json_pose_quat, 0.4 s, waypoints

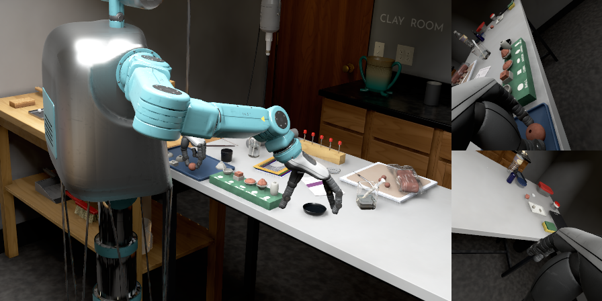R 324 -504 222, 0 1 -100, 91 -42 0, 96, tips 15 -12 123, 21 106 124, 4 106 125. L 326 223 43, 0 0 -100, -61 79 0, 13, tips 15 -26 124, 15 -63 125, 6 -44 71. Base. Camera -394 -1588 829, 39 85 -35, 91 -41 4
{"right": {"position": [0.324, -0.504, 0.222], "rotation": [0.003, -0.843, -0.538, -0.002], "gripper": 0.096, "thumb": [0.015, -0.012, 0.123], "index": [0.021, 0.106, 0.124], "middle": [0.004, 0.106, 0.125]}, "left": {"position": [0.326, 0.223, 0.043], "rotation": [0.001, 0.323, -0.947, -0.002], "gripper": 0.013, "thumb": [0.015, -0.026, 0.124], "index": [0.015, -0.063, 0.125], "middle": [0.006, -0.044, 0.071]}, "base": [0.000, 0.000, 0.000]}

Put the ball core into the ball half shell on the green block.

{"right": {"position": [0.323, -0.504, 0.222]}, "left": {"position": [0.360, 0.194, 0.074], "rotation": [0.002, 0.463, -0.887, -0.003], "gripper": 0.000, "thumb": [0.015, -0.029, 0.124], "index": [0.015, -0.061, 0.125], "middle": [0.006, -0.043, 0.071]}}
